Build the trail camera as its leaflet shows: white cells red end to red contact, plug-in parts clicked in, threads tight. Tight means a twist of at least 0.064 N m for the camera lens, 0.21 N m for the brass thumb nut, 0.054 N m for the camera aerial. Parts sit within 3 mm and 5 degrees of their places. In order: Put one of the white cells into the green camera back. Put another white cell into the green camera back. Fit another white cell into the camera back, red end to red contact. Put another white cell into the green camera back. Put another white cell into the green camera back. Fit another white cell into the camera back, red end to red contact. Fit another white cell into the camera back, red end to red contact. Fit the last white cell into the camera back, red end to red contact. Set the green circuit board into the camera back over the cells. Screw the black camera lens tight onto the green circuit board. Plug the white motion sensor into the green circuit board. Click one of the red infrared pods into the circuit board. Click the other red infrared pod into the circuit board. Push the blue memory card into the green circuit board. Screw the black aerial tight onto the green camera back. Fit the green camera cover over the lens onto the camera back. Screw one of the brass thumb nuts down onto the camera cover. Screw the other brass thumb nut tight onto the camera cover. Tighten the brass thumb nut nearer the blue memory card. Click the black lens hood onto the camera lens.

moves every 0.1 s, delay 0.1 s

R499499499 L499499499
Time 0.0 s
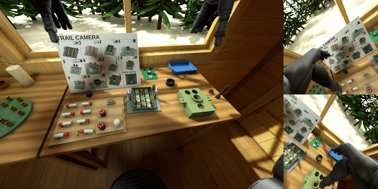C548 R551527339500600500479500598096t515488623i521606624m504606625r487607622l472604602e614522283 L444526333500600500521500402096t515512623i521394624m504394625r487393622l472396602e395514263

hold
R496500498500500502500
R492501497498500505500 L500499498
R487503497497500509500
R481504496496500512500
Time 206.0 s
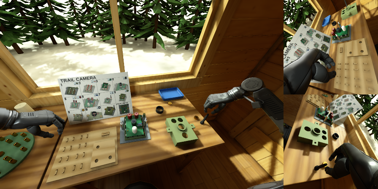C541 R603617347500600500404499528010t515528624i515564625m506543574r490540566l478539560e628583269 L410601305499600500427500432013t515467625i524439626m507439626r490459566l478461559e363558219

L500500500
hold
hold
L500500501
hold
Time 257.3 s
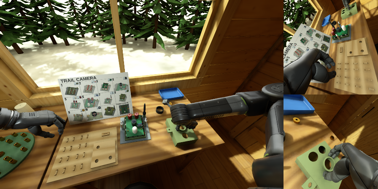C541 R560631330500600500587500550051t515513624i524579625m506580625r490540566l478539560e610555305 L410602305499600500426500432013t515467625i524439626m507439626r490459566l478461559e363558219

Rt500504500i500495500m500495500
Rt500499500i500495500m500495500
Rt500504500i500499500m500499500
Rt501514498i499496499m500496499r500500498l501501498
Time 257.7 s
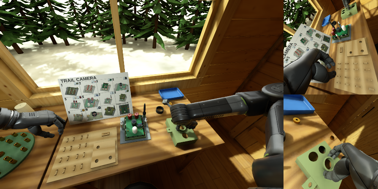C541 R560631330500600500587500550044t515516625i524575625m506575625r490540566l478539560e610555305 L410602305499600500426500432013t515467625i524439626m507439626r490459566l478461559e363558219

Rt502524495i499493498m500493497r500500497
Rt502524495i499490498m500491497r500500497l501500497
Rt501523495i499487498m500488497r500500497l501500497
Rr500500497
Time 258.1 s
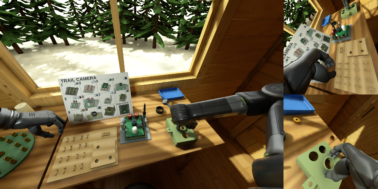C541 R560631330500600500587500550040t515519624i524574625m506574625r490540563l479540557e610555305 L410602305499600500426500432013t515467625i524439626m507439626r490459566l478461559e363558219

R501499500r500500497l500500498
R501493500r500500497l500500498
R500485500
R495474500r500501497l500501498
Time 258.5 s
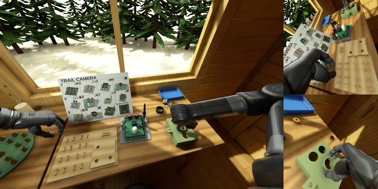C541 R561630330500600500587500550040t515518624i524573625m506574625r490540560l479540554e610554305 L410602305499600500426500432013t515467625i524439626m507439626r490459566l478461559e363558219

R488464501
R475456503e481477513 Le499500500
R464455503r499501499l500501499e466464520
R456456504e453449520
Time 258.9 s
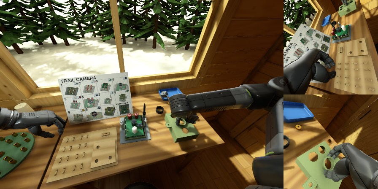C541 R555616331500600500587500550040t515518624i524573625m506574625r490541557l479541552e607548307 L410602305499600500426499432013t515467625i524439626m507439626r490459566l478461559e363557219

R452458504500501500500e447438513
R451460504t502523494r500502499e445446507
R450461504e446453501
R449463504e446459497
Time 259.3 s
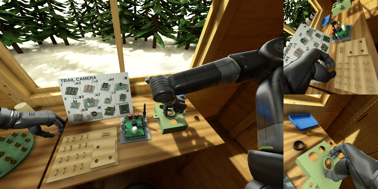C541 R535598333501600500587499549040t515518624i524573625m506574625r490542556l478541551e586525313 L410602305499600500426499432013t515467625i524439626m507439626r490459566l478461559e363557219

R449466504e446465493
R447470505e449482498
R444476505500501501500
R444493505
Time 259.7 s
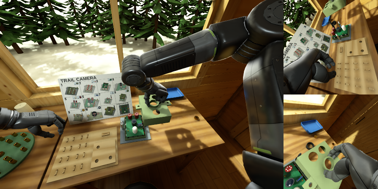C541 R513584335501600500587499549040t515518624i524573625m506574625r490543556l478541551e564511312 L410602305499600500426500432013t515467625i524439626m507439626r490459566l478461559e363557219

R449512504
R465535503
R482551502
R495555501e482527511
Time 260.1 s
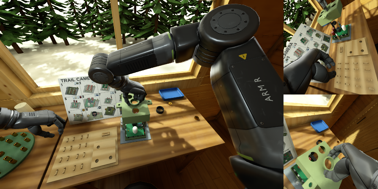C541 R492588337501600499588500548040t515518624i524573625m506574625r490543556l478541551e543517315 L410602305500600500426500432013t515467625i524439626m507439626r490459566l478461559e364557219

R501550500
R502538499
R501528499
R501513499
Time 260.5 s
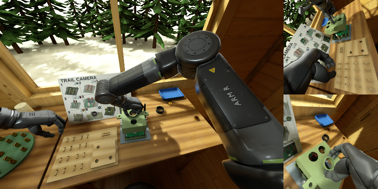C541 R490608337500600499588500548040t515518624i524573625m506574625r490543556l478541551e537528319 L410602305499600500426500432013t515467625i524439626m507439626r490459566l478461559e363557219

Rt503523495
hold
hold
hold
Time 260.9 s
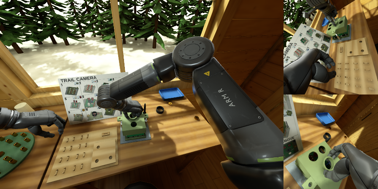C541 R490613337500600500588500548040t516518624i524573625m506574625r490543556l478541551e537530320 L410602305500600500426500432013t515467625i524439626m507439626r490459566l478461559e364557219

hold
R502498499
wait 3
R502499500
R503499501
R504499501500499500500
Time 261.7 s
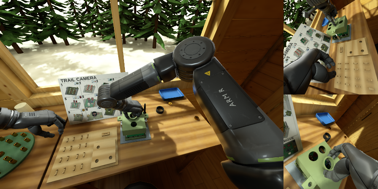C541 R490613337500600500588500548040t516518624i524573625m506573625r490543556l478541551e537530320 L410602305500600500426500432013t515467625i524439626m507439626r490459566l478461559e363557219

R504500501
R503501501
R502503500
R501504500
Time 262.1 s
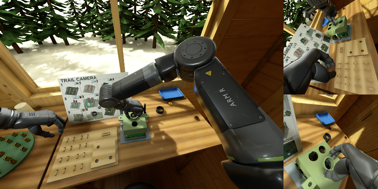C541 R491614338500600500587500549040t516518624i524573625m506573625r490543556l478541551e538530320 L410602305500600500426500432013t515467625i524439626m507439626r490459566l478461559e363557219

R501505499
R501504499t501523495
R501504499
R501504500
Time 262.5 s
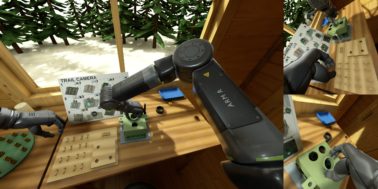C541 R491616338500600500587500549040t516518624i524573625m506573625r490543556l478541551e537531321 L410602305500600500426500432013t515467625i524439626m507439626r490459566l478461559e363557219

R501504500
R501504499
R501504499
R502504499
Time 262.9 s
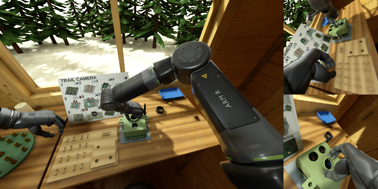C541 R491618338500600500587500549040t516518624i524573625m506573625r490543556l478541551e537533321 L410602305500600500426500432013t515467625i524439626m507439626r490459566l478461559e363557219

R501504499
R501504499
R501504500
R501504500
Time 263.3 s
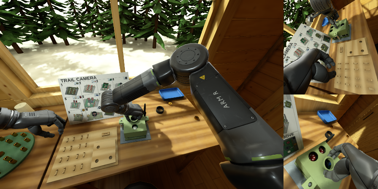C541 R491621338500600500587500549040t516518624i524573625m506573625r490543556l478541551e536534321 L410602305500600500426500432013t515467625i524439626m507439626r490459566l478461559e363557219

R501504499
R501504499e500507502
R501504499e503512504
R502504499
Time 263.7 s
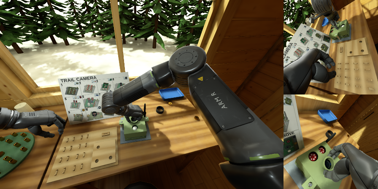C541 R491623338500600500587500549040t516518624i524573625m506573625r490543556l478541551e536536322 L410602305500600500426500432013t515467625i524439626m507439626r490459566l478461559e364557219

R502504500
R501504499
R501499499
hold
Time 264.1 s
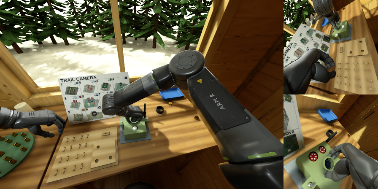C541 R491624338500600500587500549040t516518624i524573625m506573625r490543556l478541551e537539323 L410602305500600500426500432013t515467625i524439626m507439626r490459566l478461559e363557219

hold
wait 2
Rt500524495m500489496
Rt500523495i498489497
Rt500511498i499495499m500495498
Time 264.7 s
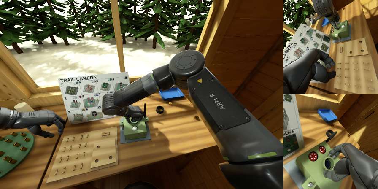C541 R491624338500600500587500549040t516518624i524573625m506573625r490543556l478541551e537539323 L410602305500600500426500432013t515467625i524439626m507439626r490459566l478461559e363557219

R501499499500499500500t501500500i500501500m500500501
Rt501499500m500501500
R501499500500500500500t501499500i500501500m500501500
R501495500t500498500i500502500m500502500
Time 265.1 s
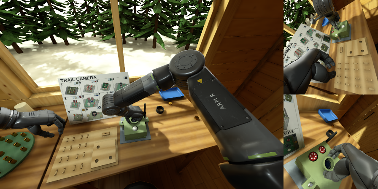C541 R491624338500600500587500550043t516516624i524574625m507574626r490543556l478541551e537539323 L410602305500600500426500432013t515467625i524439626m507439626r490459566l478461559e363557219

R501489499t500497500i500503500m500503500
R508481500500495500500t500495500i500506500m500506500r500499502l500499503
R519476502500486500500t500497500r500498506
R535479506500475501500t500499500r500499504l501497504
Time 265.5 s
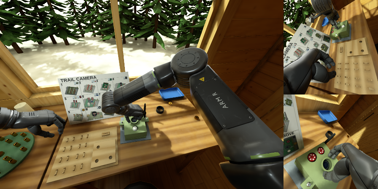C541 R492620338501600500586500552050t516513624i524578625m507578625r490543556l478541552e539536322 L410602305500600500426500432013t515467625i524439626m507439626r490459566l478461559e364557219

R551489509500467501500r500497504l501499504e567479496
R559498511500461500500r500498504l501500504e577483490
R558503510500460500500t499501500
R556506508500459500500l500500502
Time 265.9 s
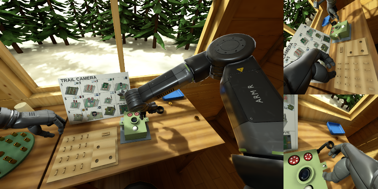C541 R511615341500600500554500584055t516511624i524581625m507581625r490539563l479539557e565527320 L410602305500600500426500432013t515467625i524439626m507439626r490459566l478461559e363557219

R553506508500458500500r500501501e588510465
R548505507501461500500r500501501e580512457
R543505506501465500500r500501501e567515455
R539505506500468500500e555522456
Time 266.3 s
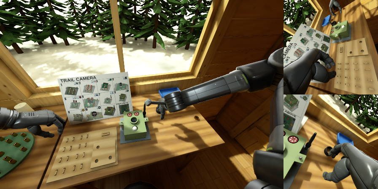C541 R530618345500600499504501600054t515512624i524581625m507581625r490540565l479539559e601530306 L410602305500600500426500432013t515467625i524439626m507439626r490459566l478461559e363557219

R534504506500472500500r500500501e546526459
R530504506500475500500e535527465
R528503506500476500500e526524470
R527503505500477500500e520524475
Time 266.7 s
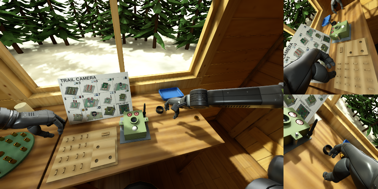C541 R547620347500600499456500590054t515512624i524581625m507581625r490540566l479539559e621540289 L410601305500600500426500432013t515467625i524439626m507439626r490459566l478461559e363557219

R527503505500478499500e515523480
R528503505501477499500e511521484
R527504505500477500500e508517488
R529503505500476500500e505512493
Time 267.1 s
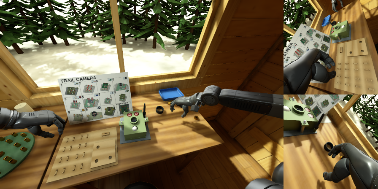C541 R559622349500600499430501571054t515512624i524581625m507581625r490540566l479539559e628550280 L410602305499600500426500432013t515467625i524439626m507439626r490459566l478461559e363557219

R532504506500474499500e502510499
R535504506500472500500e499509504 Le501502500
R540506507500468500500
R548507509500464500500
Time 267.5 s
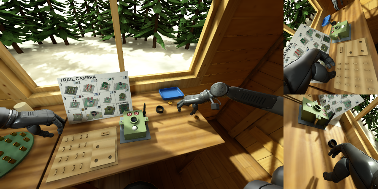C541 R573623351500600499409501541054t515512624i524581625m507581625r490540566l479539559e629554278 L410601305499600500426500432013t515467625i524439626m507439626r490459566l478461559e363557219

R549511510500464500500
R546517509500467500500e481509531
R534521506501474500500e482511529
R519523503500483500500e485512520
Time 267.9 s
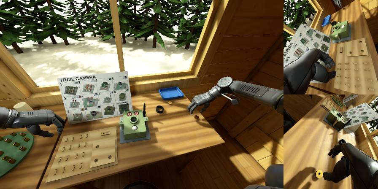C541 R593628355500600500400500492054t515512624i524581625m507581625r490540566l479539559e623556289 L410601305499600500426500432013t515467625i524439626m507439626r490459566l478461559e363557219

R507517501500491499500e490508513
R502509500e495503506
hold
hold
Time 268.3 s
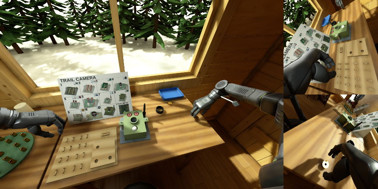C541 R598636356500600499403500476054t515512624i524581625m507581625r490540566l479539559e618560295 L410602305499600500426499432013t515467625i524439626m507439626r490459566l478461559e363557219

hold
hold
hold
R499499500
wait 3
R498503499t500505500i500495500m500495500
R498508498
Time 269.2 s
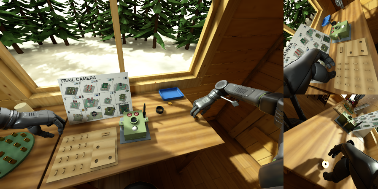C541 R598636356500600500403500476053t515512624i524581625m507581625r490540566l479539559e618560296 L410602305499600500426499432013t515467625i524439626m507439626r490459566l478461559e363557219

R498511498501500501500t500505500i500495500m500495500
R498511499t500504500i500496500m500495500
R499510499t500501500i500499500m500499500
R499508500t501509499i499495500m500496499r500500498l500500499
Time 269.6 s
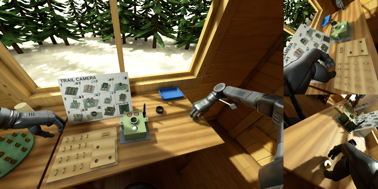C541 R597641356499600500403500476041t515518624i524574625m507574625r490540566l479539559e618562296 L410602305499600500426499432013t515467625i524439626m507439626r490459566l478461559e363557219

R500504500t500501500i500499500m500499500r500501500l501500500
R499501500t500508499i500495499m500495499r500500499l500500499
Rt500498500i500501500m500501500r500500501l500500501
hold
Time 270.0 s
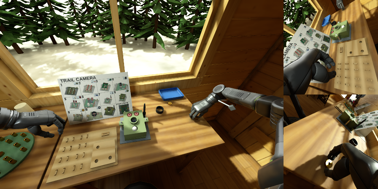C541 R597643356499600500403500476031t515524624i524571625m507571625r490540565l479539559e617563296 L410602305499600500426499432013t515467625i524439626m507439626r490459566l478461559e363557219

hold
hold
Rt500504500i500495500m500496500
hold
Ri500495500m500496500
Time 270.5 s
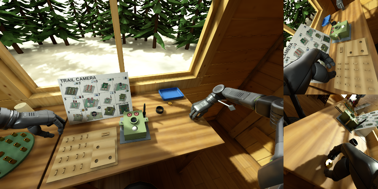C541 R597643356499600500403500476035t515522624i523572625m507572625r490540566l478539560e617563296 L410602305499600500426499432013t515467625i524439626m507439626r490459566l478461559e363557219

Rt500503500i500495500m500496500
Rt500503500i500495500m500496500
Rt500503500i500495500m500496500
Rt500499500i500499500m500496500
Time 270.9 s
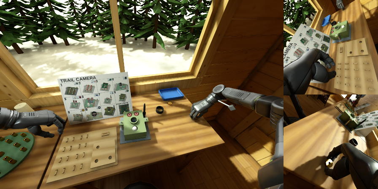C541 R597643356499600500403499476025t515526624i524565626m507567625r490540566l478539560e617563296 L410602305499600500426499432013t515467625i524439626m507439626r490459566l478461559e363557219

Rm500496500
Rt500499500m500495500
Rt500503500i500497500m499500500
Rt500510498i500495499m500499499r500500498l501500498
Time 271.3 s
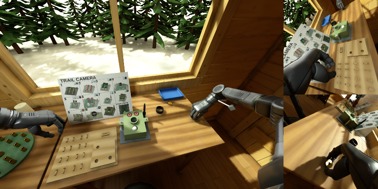C541 R597643356499600500403499476024t515524624i524564626m507562625r490540566l478539560e617563296 L410602305499600500426499432013t515467625i524439626m507439626r490459566l478461559e363557219

Rt501515497i499493498m500496498r500500497
Rt501513497r500500497l501500497
Rt501509498i499495498m500496498r500500497
R500498500r500500497l500500498
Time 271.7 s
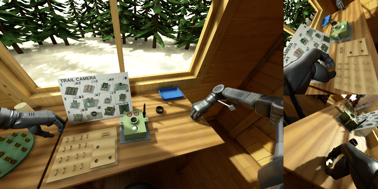C541 R597643356499600500403500476020t515527624i524562626m507563625r490540564l479539558e617563296 L410602305499600500426499432013t515467625i524439626m507439626r490459566l478461559e363557219

R500492500r500500497l500500498
R499484499500499500500r500500497l500500498
R493474498500492500500r500500497l501501498
R484467497500483500500
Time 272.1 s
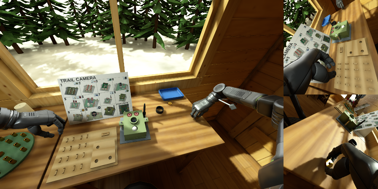C541 R597640356499600500403499476020t515527624i524562625m507563625r490540560l479539555e618562296 L410602305499600500426499432013t515467625i524439626m507439626r490459566l478461559e363557219

R468467495500473500500t501510498r500501498l500501498
R455471492500466499500t501511497i499494498m499495498
R449477491500462499500t502513497l500501498e479488523
R449483491499462500500i499493498m500494498r499501499l500501499e473489527
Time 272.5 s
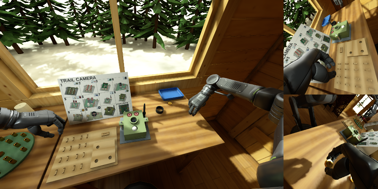C541 R585627354500600501418500443020t515527624i524562625m506563625r491541557l479541552e615558299 L410602305499600500426499432013t515467625i524439626m507439626r490459566l478461559e362557219

R450487491499461500500m500494498e470492527
R452490491500461500500r499501499e468493526
R453491491500461500500r500502499e466492524
R454490491500461500500e463493524
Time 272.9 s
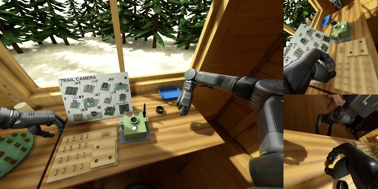C541 R564621350500600500463500407020t516527624i524562625m506563625r490542556l478542551e604553310 L410602305499600500426499432013t515467625i524439626m507439626r490459566l478461559e363557219

R454490491499461500500e460492522
R453490491499462500500e458493520
R452490491500461500500e457493517
R452491490500461500500e456492514
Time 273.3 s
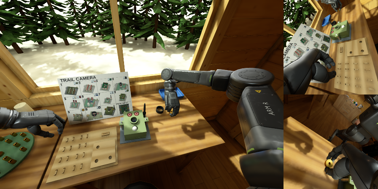C541 R544617347500600500519500402020t516527624i524562625m506562625r490543556l478542551e587550319 L410601305499600500426500432013t515467625i524439626m507439626r490459566l478461559e363557219

R451491490500462500500t501512497i499494498m500495498e452490512
R449491490500463501500t501513496i498493498
R450495490500466501500t500509498i499495499m500497499
R456502491500471500500m500496499
